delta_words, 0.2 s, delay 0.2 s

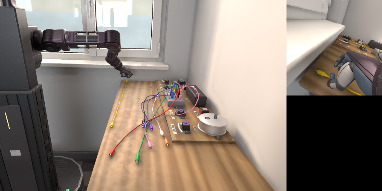R -111 374 1340, -1 91 42, 100 -1 3, 11, tips 14 23 91, 14 56 92, 5 37 63, -9 33 56, -18 33 49. Base. Camera 420, 1 36 93, 100 -3 0

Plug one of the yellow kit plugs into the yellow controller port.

R left 2 down 10 away 3 tipaway 1 tipleft 1 open 1t500500500i500500500m500500500r500500500l501500499 B500500500
